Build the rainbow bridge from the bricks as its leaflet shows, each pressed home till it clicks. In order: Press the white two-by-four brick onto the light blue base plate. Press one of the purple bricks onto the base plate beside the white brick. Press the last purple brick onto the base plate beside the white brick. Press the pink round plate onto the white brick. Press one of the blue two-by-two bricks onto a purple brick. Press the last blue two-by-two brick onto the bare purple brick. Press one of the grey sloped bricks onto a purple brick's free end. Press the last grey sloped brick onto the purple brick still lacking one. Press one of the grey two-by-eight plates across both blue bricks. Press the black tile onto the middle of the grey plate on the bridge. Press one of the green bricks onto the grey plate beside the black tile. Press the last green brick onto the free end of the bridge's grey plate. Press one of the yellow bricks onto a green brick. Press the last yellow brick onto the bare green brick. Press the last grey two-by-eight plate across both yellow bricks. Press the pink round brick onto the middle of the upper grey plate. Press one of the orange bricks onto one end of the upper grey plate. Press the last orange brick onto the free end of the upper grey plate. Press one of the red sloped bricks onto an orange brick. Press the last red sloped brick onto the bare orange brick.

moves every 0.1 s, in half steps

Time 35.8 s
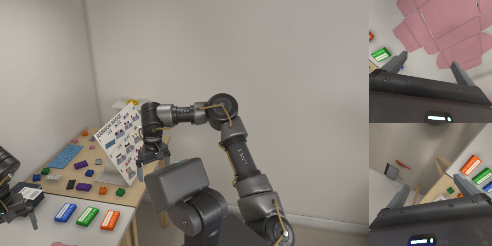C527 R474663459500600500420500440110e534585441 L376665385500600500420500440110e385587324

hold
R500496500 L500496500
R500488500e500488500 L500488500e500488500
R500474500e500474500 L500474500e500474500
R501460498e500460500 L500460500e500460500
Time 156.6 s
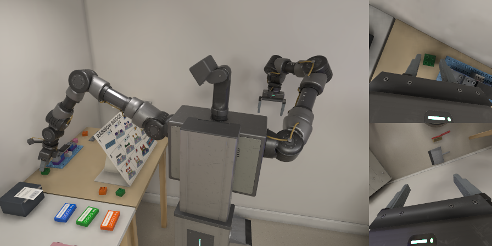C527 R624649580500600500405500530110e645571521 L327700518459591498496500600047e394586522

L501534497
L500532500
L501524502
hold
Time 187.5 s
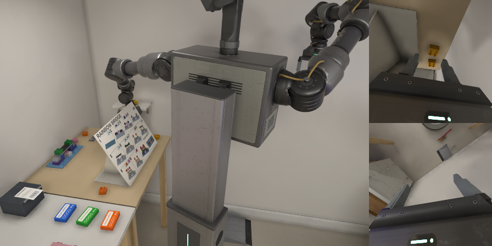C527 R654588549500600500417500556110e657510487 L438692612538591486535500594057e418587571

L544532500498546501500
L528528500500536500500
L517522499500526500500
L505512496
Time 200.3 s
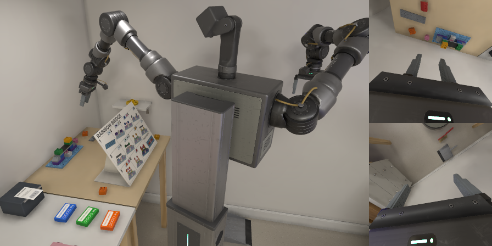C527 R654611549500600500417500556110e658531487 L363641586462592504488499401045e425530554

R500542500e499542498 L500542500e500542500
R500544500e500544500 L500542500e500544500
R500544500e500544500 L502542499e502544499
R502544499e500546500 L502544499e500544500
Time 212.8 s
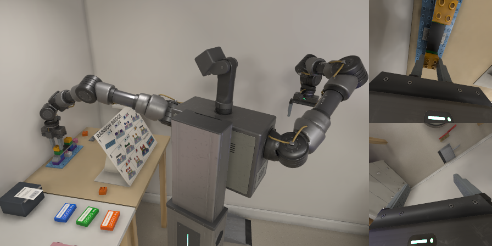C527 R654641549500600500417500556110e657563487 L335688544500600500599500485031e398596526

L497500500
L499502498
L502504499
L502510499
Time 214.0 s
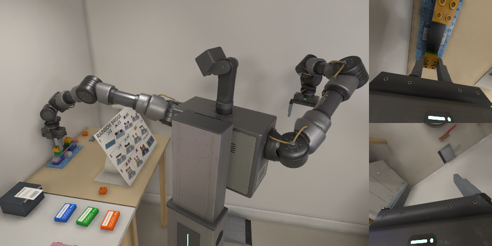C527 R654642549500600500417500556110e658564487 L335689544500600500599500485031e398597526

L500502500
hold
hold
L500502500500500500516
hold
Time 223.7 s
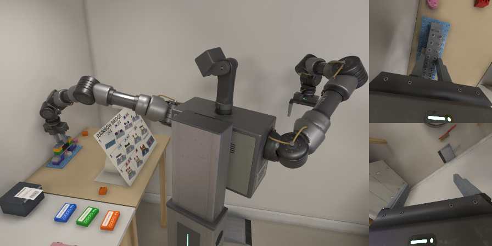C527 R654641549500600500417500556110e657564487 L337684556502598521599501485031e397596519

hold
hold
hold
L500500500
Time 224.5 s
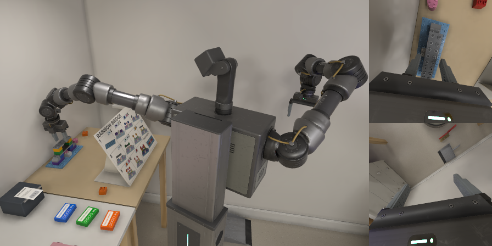C527 R654641549500600500417500556110e657564487 L337681556503598520599500485048e398594519

L514426517
L529420536
L548424559
L560432578
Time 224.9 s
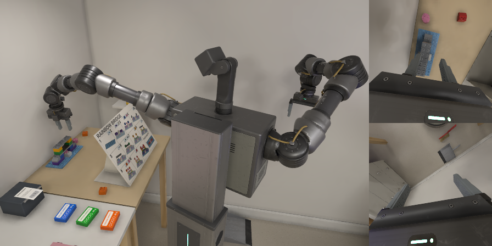C527 R654641549500600500417500556110e657563487 L343666564503598521599500485048e401584520

L565438587
L569442588
L569442588
L568442587
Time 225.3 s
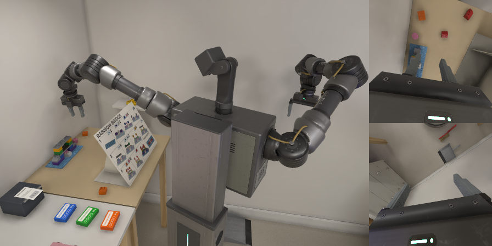C527 R654641549500600500417500556110e657563487 L356654582503598520599500485048e407573526

L567442590
L569444588
L569444588
L569444588
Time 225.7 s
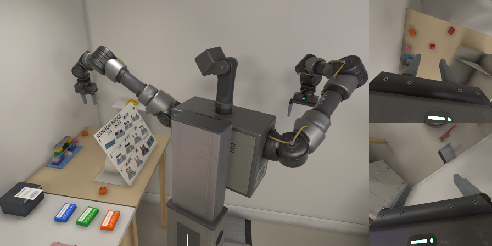C527 R654641549500600500417500556110e657563487 L370643599503598520599500485048e413566535

L566442588
L562446583
L556454573
L545464559
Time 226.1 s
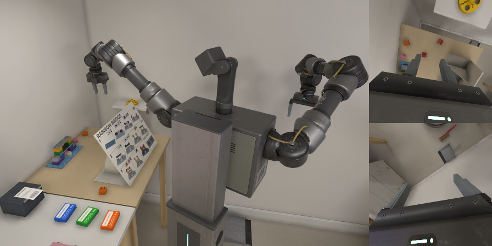C527 R654641549500600500417500556110e657563487 L382633615503598520599500485048e421562546

L534472545
L521482526
L510490512
hold
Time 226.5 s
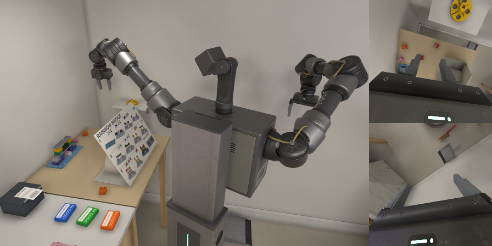C527 R654641549500600500417500556110e657563487 L385630620503598520599500485048e425560550

hold
hold
B500500505
B500500519
R498500501 L498500497 B500500537
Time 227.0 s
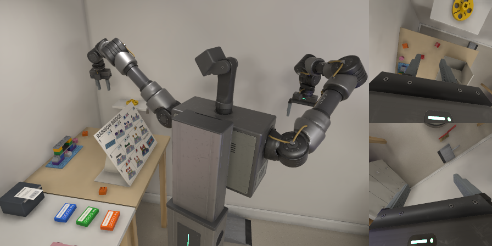C527 R653642552500600500416500554110e657563490 L382630617503598521599500487048e423560548

B500500551
L492502496 B500500557
R496498501 B500500554
B500500542
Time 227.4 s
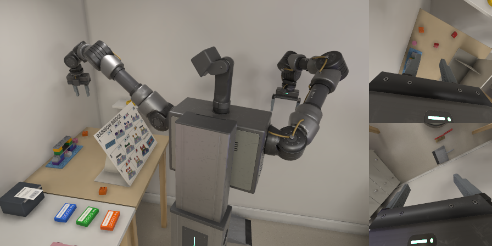C527 R635641570500600500408500540110e650563509 L358630590500598521600500503048e410560529

L504498500 B500500523
R506502499 L506498504
R508502498 L507498505
hold
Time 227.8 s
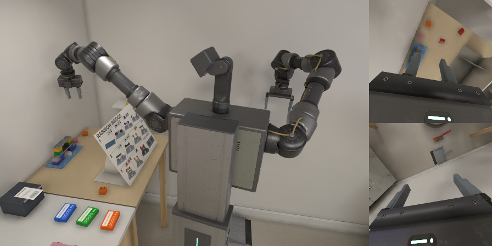C527 R632641574500600500407500536110e648563514 L354630583499598521600500507048e408560524

hold
hold
L493520504504490503500
L488540508506480504500
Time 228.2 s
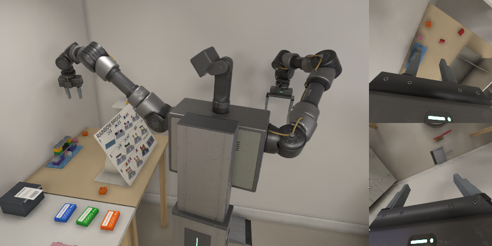C527 R632641574500600500407500536110e649563514 L353631584498598521600501509048e407561524

L482564513510468506500
L477578516512460510500
L472592520512452512500
L470600521515448513500
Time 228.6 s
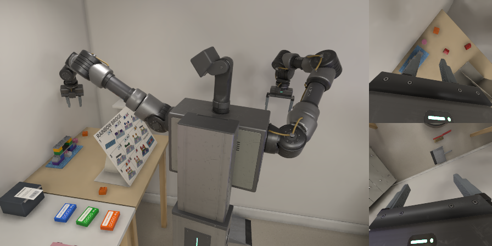C527 R632641574500600500407500536110e649563514 L349646587486595526594504535048e400570518

L469606522516444514500
L468606520516444514500
L468608520516444514500
L467608519516444514500
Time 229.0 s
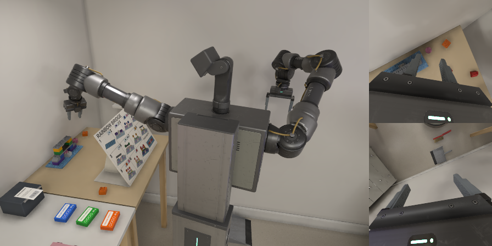C527 R632641574500600500407500536110e649563514 L343667591467590527574506567048e393584519

L469608518516444514500
L469606515516446514500
L475596512515450513500
L478582506512456512500
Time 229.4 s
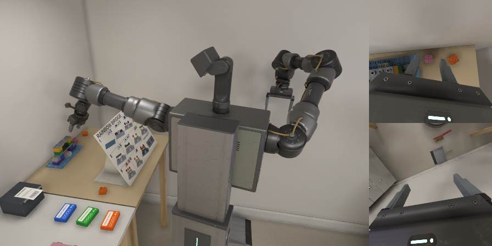C527 R632641574500600500407500536110e649563514 L337688594451584521544503590048e390600528

L486562503509468509500
L492546502507476505500
L496524500
hold
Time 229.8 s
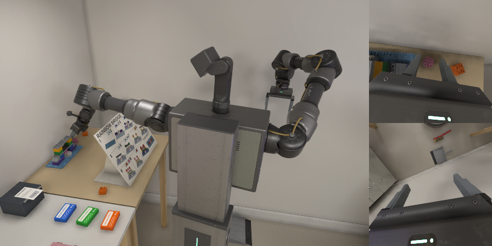C527 R632641574500600500407500536110e649563514 L335697595444581516527500596048e390609533

hold
hold
hold
L502508499
L504518498499498503500
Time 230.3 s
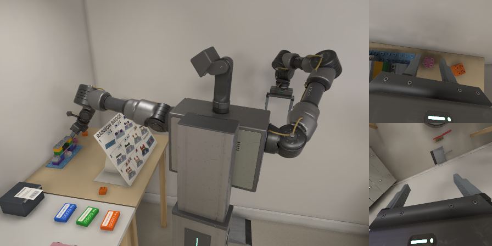C527 R632641574500600500407500536110e649563514 L335698595444581516527500596048e390609533

L504528498
L502532499
L500530500
L500522500
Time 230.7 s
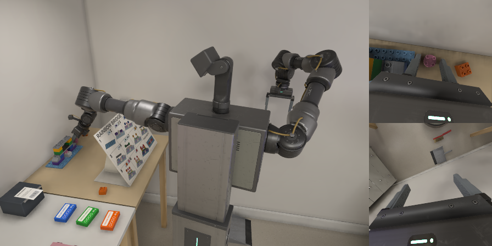C527 R632641574500600500407500536110e649563514 L335704595443581515526500596048e391612535

L500510500
hold
hold
L500500500500500500460
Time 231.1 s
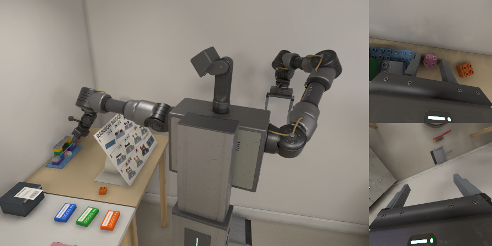C527 R632641574500600500407500536110e649563514 L335705595443580515526500596048e391613536

L500500500500500500460
L500500500500500500460
L502500499500500500469
L502496499
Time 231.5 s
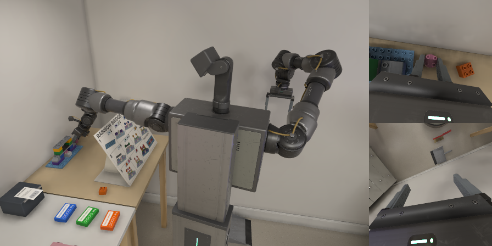C527 R632641574500600500407500536110e649563514 L335705595443580515526500596030e391613536

L500478500
L498456501500504500500
L501436502500518500500
L504424503500536500500
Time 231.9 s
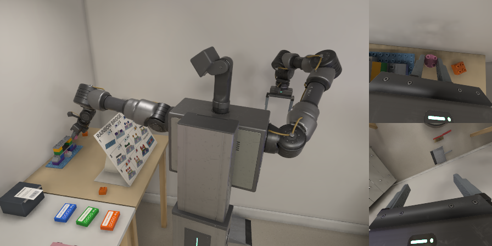C527 R632641574500600500407500536110e649563514 L335696595444580519534501594030e390608533

L502414499500552500500e496414437
L504408494501560497500
L503410479501562497500
L504418462499562498500
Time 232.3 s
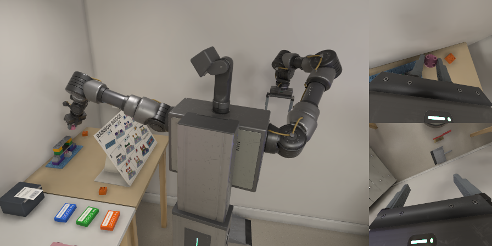C527 R632641574500600500407500536110e649563514 L336679593456581539567500574030e390591520

L503434443500562500500
L500450427502562499500
L498470414502564499500
L500488409499562498500
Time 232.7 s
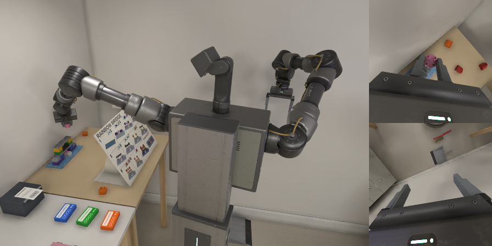C527 R632641574500600500407500536110e649563514 L336670578477581554592500539030e392581504

L499502407500562500500
L500510409500560500500
L501518420500556500500
L500524433499548498500
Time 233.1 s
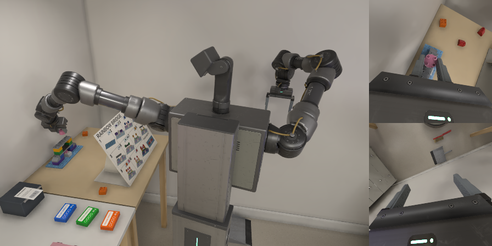C527 R632641574500600500407500536110e649563514 L336672561499581559600500501030e391584493

L503530456499536498500
L502530477500526500500
L503520492500514500500
hold
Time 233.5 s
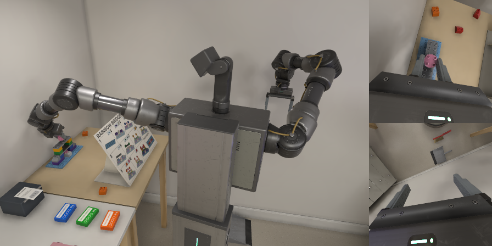C527 R632641574500600500407500536110e649563514 L337677557509581558599500485030e389591493

hold
L500498500
hold
L500504500
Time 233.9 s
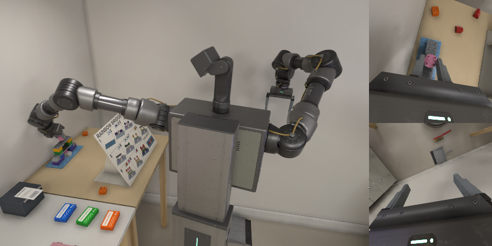C527 R632641574500600500407500536110e649563514 L337677557509581558599500485030e389591493

L500510500
L500514500
L498512501
L497508499
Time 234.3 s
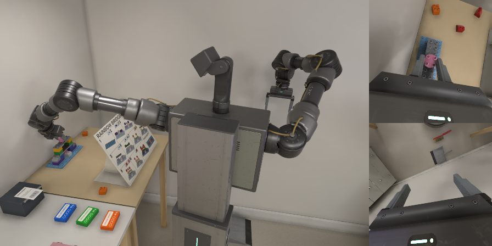C527 R632641574500600500407500536110e649563514 L336680557509581558599500485030e388592493

L498504496
L503502496
hold
L504502503
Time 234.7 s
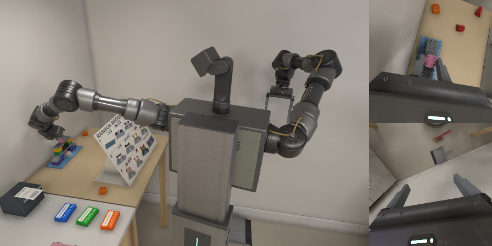C527 R632641574500600500407500536110e649563514 L337680556509581558599500485030e388592493

hold
L500500504
L498500501
L497502499
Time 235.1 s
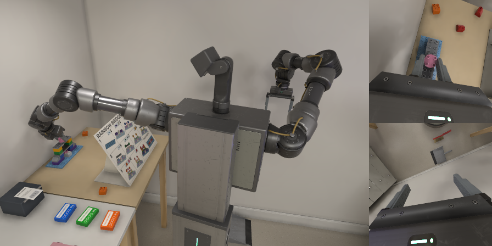C527 R632641574500600500407500536110e649563514 L337680557509581558599500485030e388593493

L499502498
L500506500
L500512500498500501500
L501518502
